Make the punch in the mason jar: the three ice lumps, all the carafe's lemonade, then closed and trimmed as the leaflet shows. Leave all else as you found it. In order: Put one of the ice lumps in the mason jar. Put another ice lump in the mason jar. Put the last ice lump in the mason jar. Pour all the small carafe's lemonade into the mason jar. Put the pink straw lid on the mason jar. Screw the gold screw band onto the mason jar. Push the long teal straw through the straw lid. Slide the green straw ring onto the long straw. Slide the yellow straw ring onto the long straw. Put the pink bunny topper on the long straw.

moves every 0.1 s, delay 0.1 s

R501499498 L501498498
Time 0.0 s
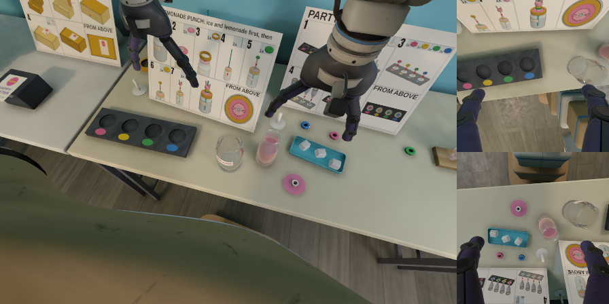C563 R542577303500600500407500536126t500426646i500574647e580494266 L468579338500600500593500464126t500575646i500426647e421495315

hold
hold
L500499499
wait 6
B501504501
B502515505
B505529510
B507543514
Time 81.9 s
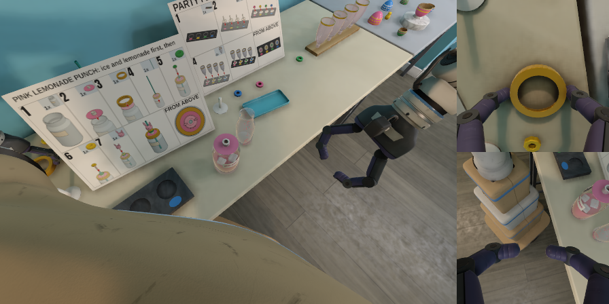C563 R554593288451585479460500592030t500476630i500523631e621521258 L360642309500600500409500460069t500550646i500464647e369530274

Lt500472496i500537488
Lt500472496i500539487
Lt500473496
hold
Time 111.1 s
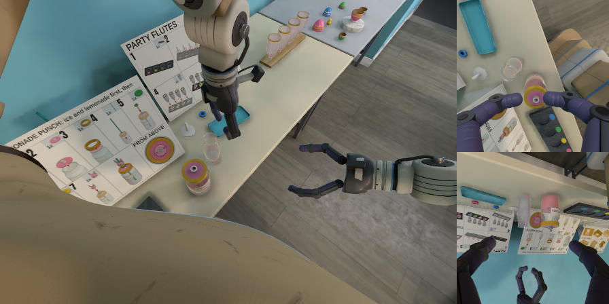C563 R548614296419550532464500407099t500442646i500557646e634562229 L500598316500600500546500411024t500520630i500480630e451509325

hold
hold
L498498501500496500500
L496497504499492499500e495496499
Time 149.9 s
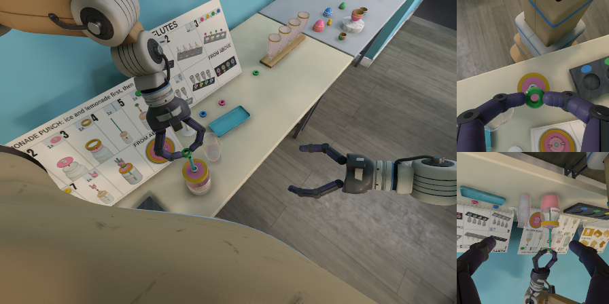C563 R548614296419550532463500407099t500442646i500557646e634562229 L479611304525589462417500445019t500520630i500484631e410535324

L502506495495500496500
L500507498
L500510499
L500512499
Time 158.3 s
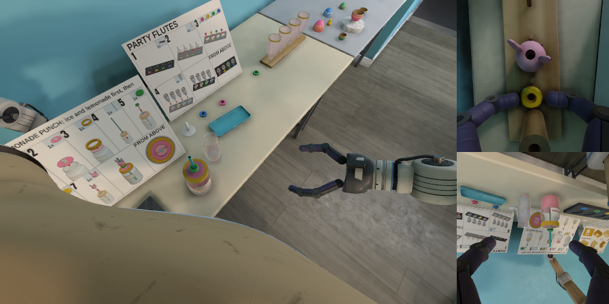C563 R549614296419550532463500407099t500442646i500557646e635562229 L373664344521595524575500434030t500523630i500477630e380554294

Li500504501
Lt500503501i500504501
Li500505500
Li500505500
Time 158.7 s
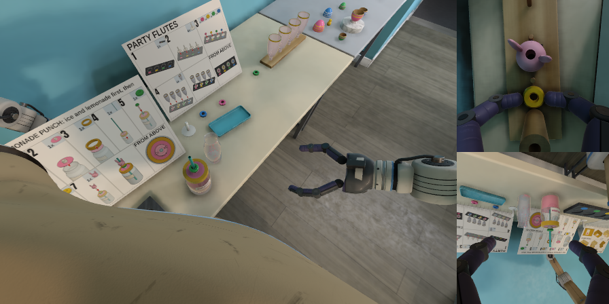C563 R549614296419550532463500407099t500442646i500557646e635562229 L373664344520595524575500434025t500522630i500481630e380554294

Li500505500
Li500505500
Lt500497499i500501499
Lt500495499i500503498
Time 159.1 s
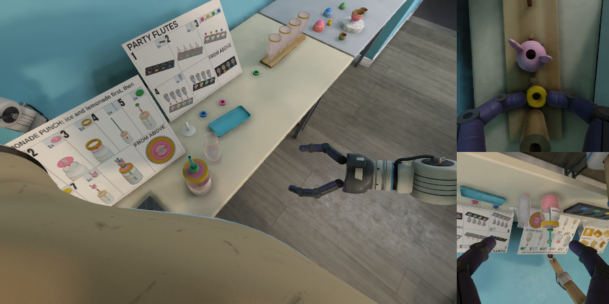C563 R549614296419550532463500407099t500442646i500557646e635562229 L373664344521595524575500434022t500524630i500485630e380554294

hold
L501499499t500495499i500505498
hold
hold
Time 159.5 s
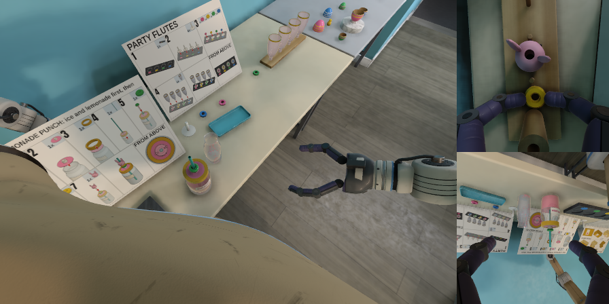C563 R549614296419550532463500407099t500442646i500557646e635562229 L373665344521595523575500434021t500522629i500484630e380554294

L501498499
L501496499
L501493500
L501489500t500498499i500503499
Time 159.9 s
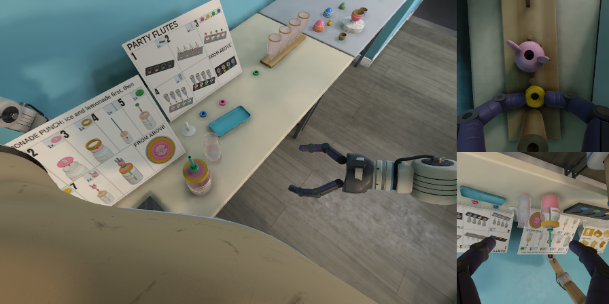C563 R549614296419550532463500407099t500442646i500557646e635562229 L373664343521595523575500434020t500521630i500484630e379554294

L501483500
L501477500
L501471500
L502465500
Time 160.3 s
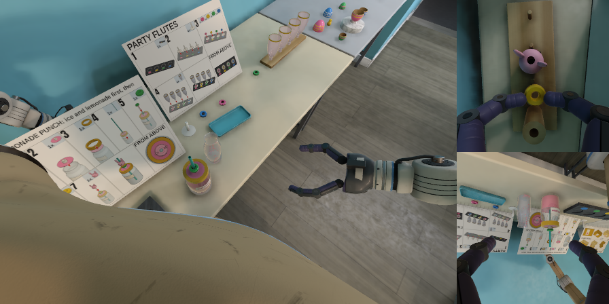C563 R549614296419550532464500407099t500442646i500557646e635562229 L374657344520595524575500434020t500521630i500485630e377549292

L502460500501500501500
L501455499502500502500
L501450498503500503500
L501445499505500505500t500497499i500504499
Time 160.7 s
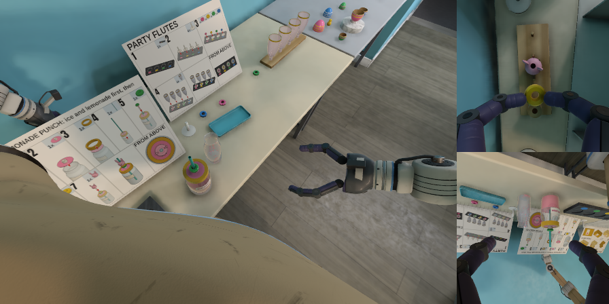C563 R549614296419550532464500407099t500442646i500557646e635562229 L374640344518595526575504434020t500521630i500485630e373537286

L501442498507501506500
L502439498508501507500t500496499i500505499
L504441497508501505500i500506498
L508443496506503503500
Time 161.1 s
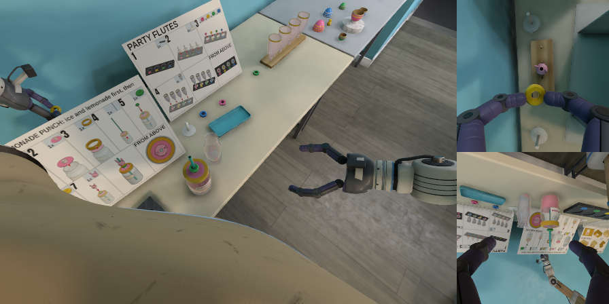C563 R549614296419550532464500407099t500442646i500557646e635562229 L374615344509593536574518435020t500521630i500485631e370522273

L517448494503508498500t500496498e501484478
L526456491500512493500t500495498
L536463488497517488500
L545471485495522486500
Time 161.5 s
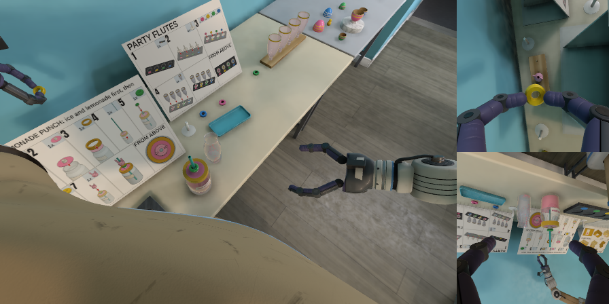C563 R549614297419550532464500407099t500442646i500557646e635562229 L382595342517591538566518427019t500521631i500485631e370514263

L552480483495526486500
L553489481496527488500
L555496479497529489500
L554503478499529491500
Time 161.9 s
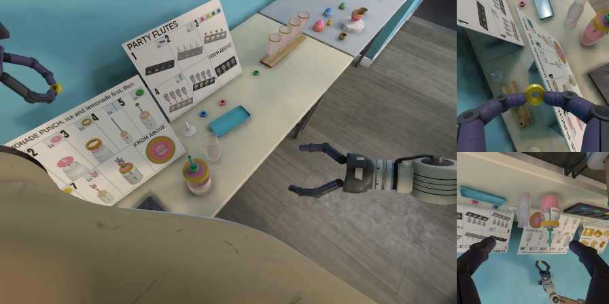C563 R549614297419550532463500407099t500442646i500557646e635562229 L404588334544588521536504407019t500521631i500485631e371512264

L555510476500529494500
L556513476501530496500t500496498i500505498
L554516476501530499500
L553517477502530501500
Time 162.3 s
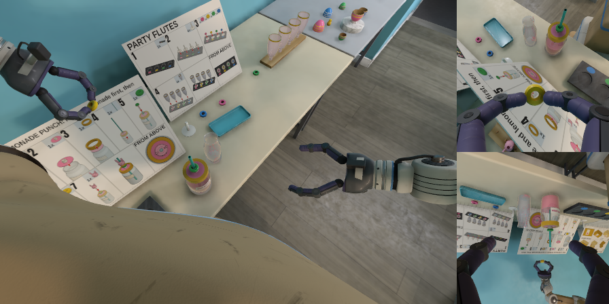C563 R549614297419550532463500407099t500442646i500557646e635562229 L427592325554584499494503400019t500521631i500485631e371516272

L553517478503530502500t500497498i500504498
L553516479503529503500
L547513482503525505500e530560554
L539509486504520505500e533533547
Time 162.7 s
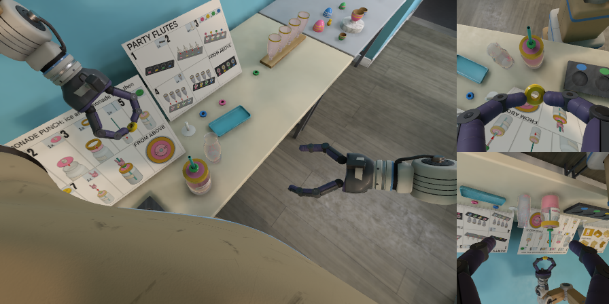C563 R549614296420550532463500407099t500442646i500557646e635562229 L449600315546587481453505412019t500521630i500485631e375535291

L536507487504519506500e536511544
L540509487504520507500e546498549
L546511486505523509500e562493554
L541511488505520509500e563491545
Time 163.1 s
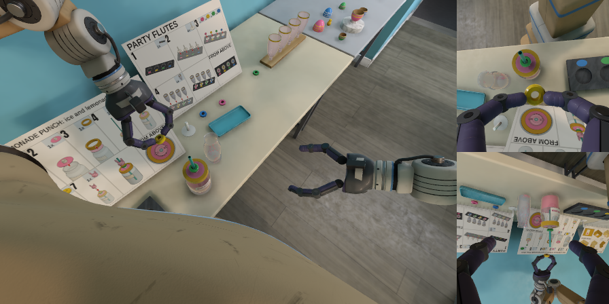C563 R548614296419550532463500407099t500442646i500557646e635562229 L465605310531592474429504430019t500521630i500485631e391543311

L531511490504514507500e552492530
L518510492502508504500t500496498e533496516
L508507495e516500507
L501504498501501500500t500497498e505501502
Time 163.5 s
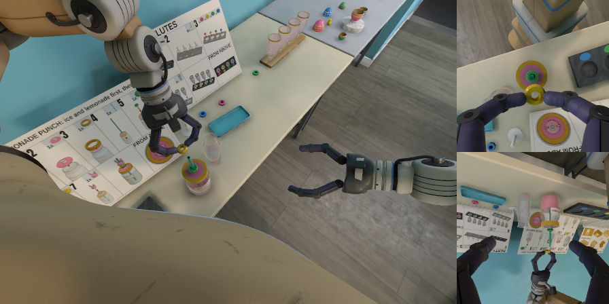C563 R548614296419550532464500407099t500442646i500557646e634562229 L476610307517595474417500445019t500521630i500485631e411540325

L499501499e502499501
hold
hold
hold
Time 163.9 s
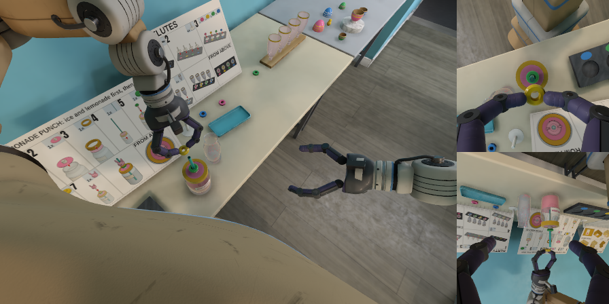C563 R548614296419550532463500407099t500442646i500557646e634562229 L476611307517595475416500445019t500521630i500485631e413540325

hold
hold
L499499498
hold
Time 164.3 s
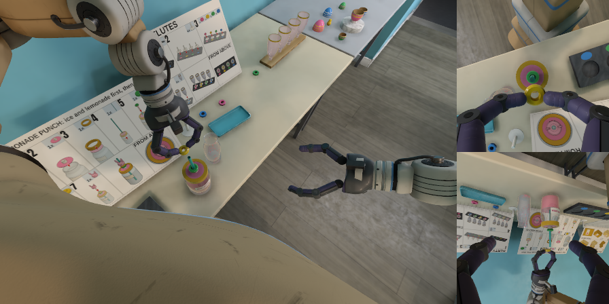C563 R548614296419550532463500407099t500442646i500557646e634562229 L476611307517595475416500445019t500521630i500485631e413540325

L499499499
hold
hold
L501499497
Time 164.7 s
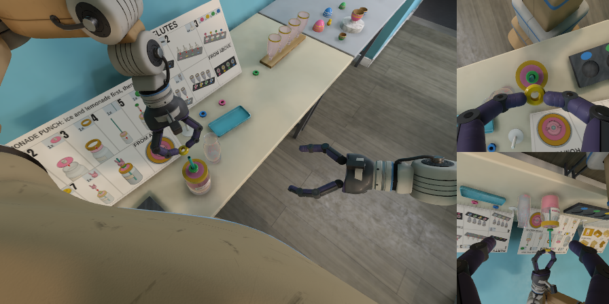C563 R548614296419550532463500407099t500442646i500557646e634562229 L476611307517595475416500445019t500521630i500485631e412540325

L503499495e504496502
L506500493e507494503
L507502491e508496503
L506504492e508499503
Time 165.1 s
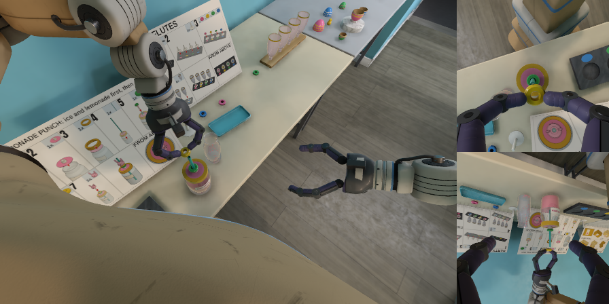C563 R548614296419550532463500407099t500442646i500557646e634562229 L478611305517595475416500445019t500521630i500485631e414539326

L503506494499500500500e504501501
L502507497e502501500
L500510498e503501501
L500512499e503501501
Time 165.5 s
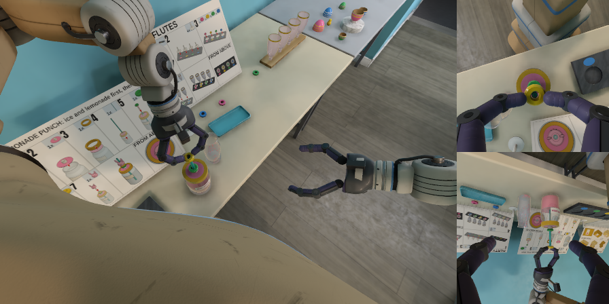C563 R548614296419550532463500407099t500442646i500557646e634562229 L480615303517595474416500445019t500521630i500485631e416539326

L500515500e503502501
L500518500e504505501
L500521499
L500520499
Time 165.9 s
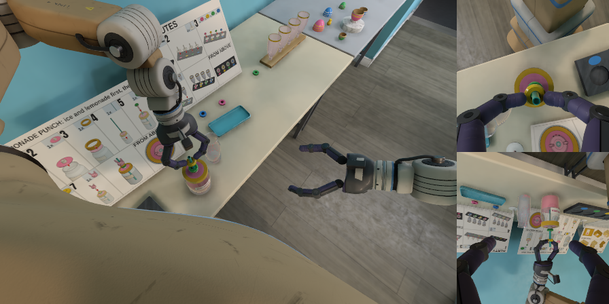C563 R548614296419550532463500407099t500442646i500557646e634562229 L480622303517595474416499445019t500521630i500485631e417540327

L500517499
L499511499
L499506499
hold
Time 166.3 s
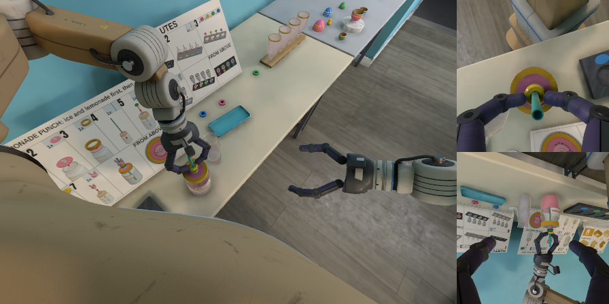C563 R548614296419550532463500407099t500442646i500557646e634562229 L480629303517595474416499445019t500521630i500485631e418544327

hold
Lt500498499i500503499
L500499499t500499500i500501500
Lt500501500i500499500
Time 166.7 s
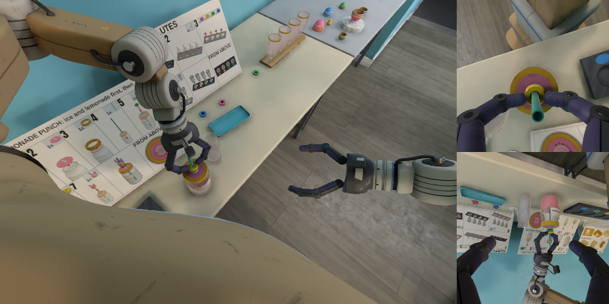C563 R548614296419550532463500407099t500442646i500557646e634562229 L480629303517595474416500445020t500521630i500485631e418545327

L500498499t500503500i500497500
L500494499t500506501i500495500
L499488499t500514502i500484500
L499478499t500509500i500486500
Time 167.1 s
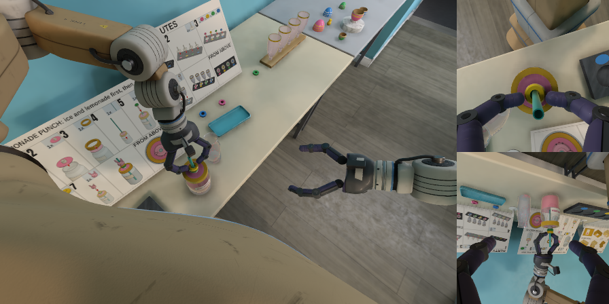C563 R548614296419550532463500407099t500442646i500557646e634562229 L480627303517595474416500445028t500525630i500481631e418544327

L498470499500499500500
L494464501501497500500t500500499
L485463504501494500500
L472469509501489499500
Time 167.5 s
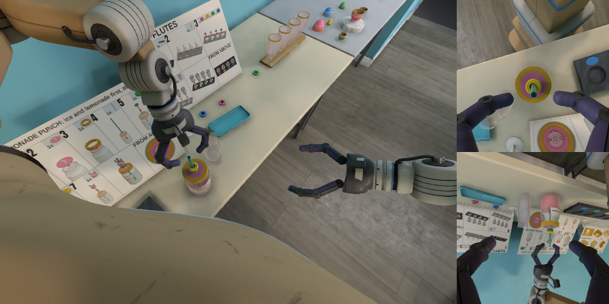C563 R548614296419550532464500407099t500442646i500557646e634562229 L478615304518595476418501442048t500533630i500469631e415538326

L461476514501483498500
L451482518502479498500
L445484520502476498500
L445486521502475498500
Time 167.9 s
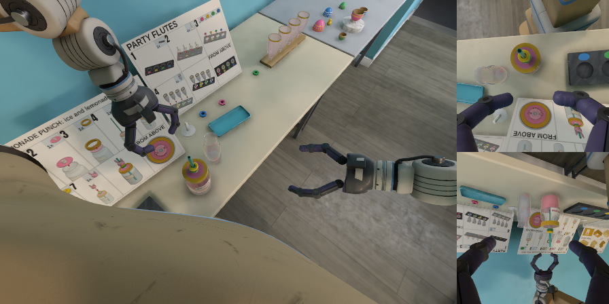C563 R548614296419550532464500407099t500442646i500557646e635562229 L461605311526595484436505423048t500532630i500468631e394533315

L446486523502475499500
L446484526502474500500
L451484525501475500500
L461486521501480500500
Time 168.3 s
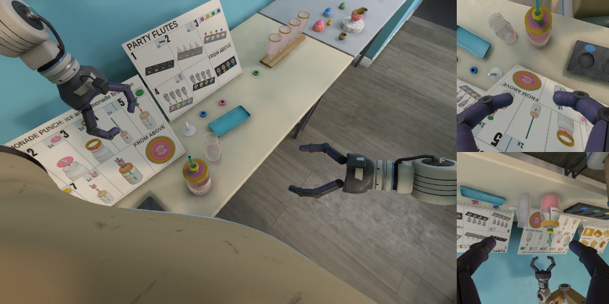C563 R549614296419550532463500407099t500442646i500557646e635562229 L438599322532595497469508405048t500532630i500468631e376533293

L473489515501486501500
L480491513501488501500
L480491513501489501500
L475490515501487501500
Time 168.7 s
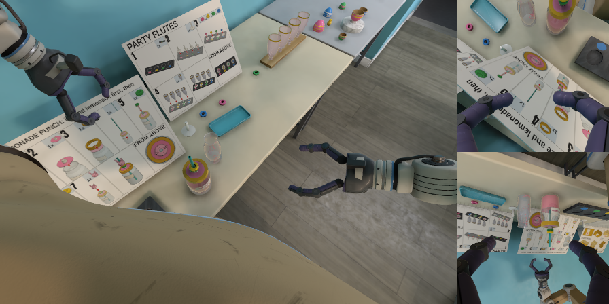C563 R549614296419550532463500407099t500442646i500557646e635562229 L426595329532594505490509401048t500532630i500468631e372534285

L465488521501480501500
L456487527502474501500e498485489
L452490529504472502500e498481488
L450497528505470503500e498478486
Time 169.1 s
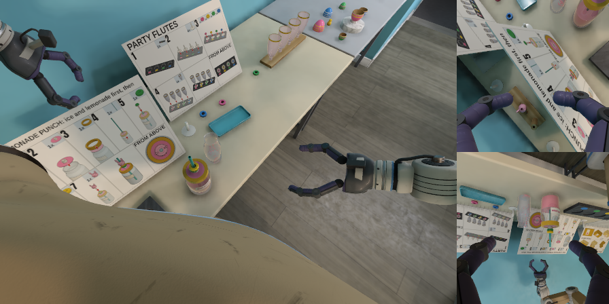C563 R549614296419550532463500407099t500442646i500557646e635562229 L410591339528595516520510403048t500532630i500468631e371529280

L451507525507469503500
L454518520508470503500
L459530515508472503500
L469539509506478502500
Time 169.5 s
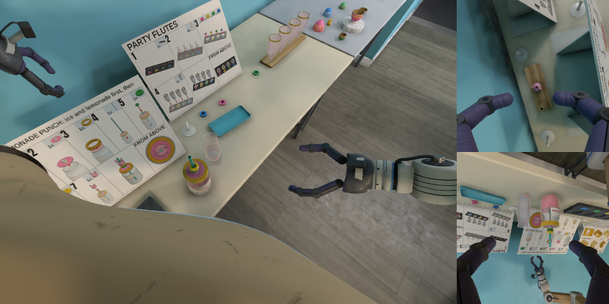C563 R549614296419550532463500407099t500442646i500557646e635562229 L390596350514593533559519421048t500532630i500468631e370522275

L480548505502485499500
L489556503498490496500
L496560501495496494500
L500559499493499494500
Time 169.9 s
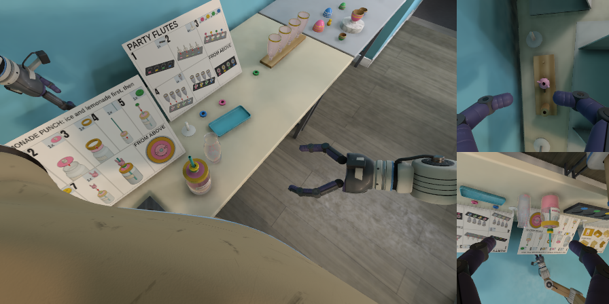C563 R549614297419550532463500407099t500442646i500557646e635562229 L381617353510593535574517435048t500532630i500468631e370526277

L501559498492500493500
L501552498493500494500
L501542499495500496500
L501530499497500497500
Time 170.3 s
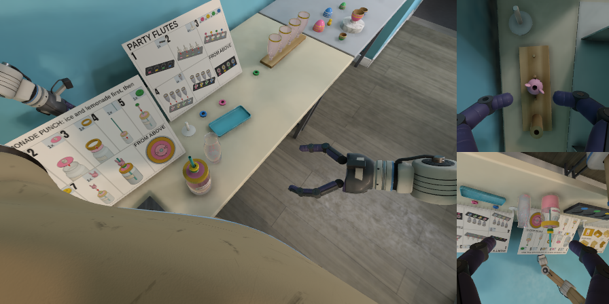C563 R549614296420550532463500407099t500442646i500557646e635562229 L381642352519595525575502434048t500532630i500468631e375539289

L501517498
L501508498
hold
hold
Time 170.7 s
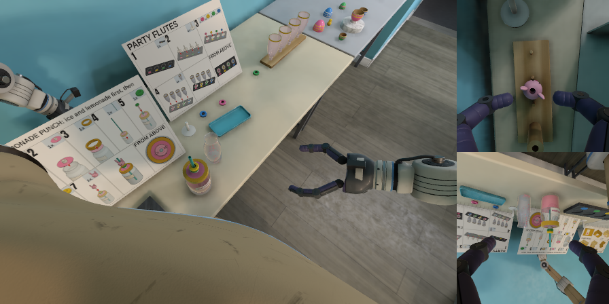C563 R549614296419550532463500407099t500442646i500557646e635562229 L381649353521595523575500434048t500532630i500468631e377546293

hold
hold
hold
L501498499
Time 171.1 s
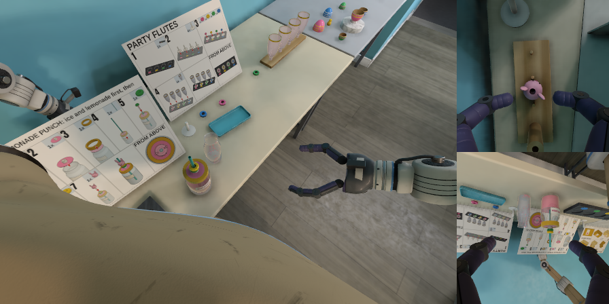C563 R549614296419550532463500407099t500442646i500557646e635562229 L381649353521595523575500434048t500532630i500468631e378546294

hold
hold
L501501498
L502505498
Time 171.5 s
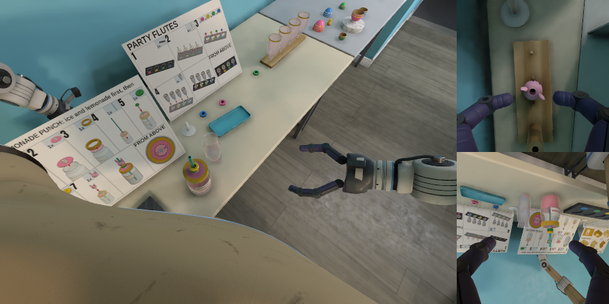C563 R549614296419550532463500407099t500442646i500557646e635562229 L382649353521595523575500434048t500532630i500468631e378546294

L502512498
L501517499
L500519499
L501519498
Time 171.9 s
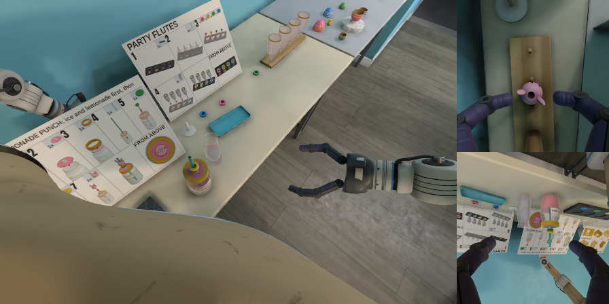C563 R549614296419550532463500407099t500442646i500557646e635562229 L382655353521595523575500434048t500532630i500468631e379549295

L501515498
L500511498
L500506499
L501503499
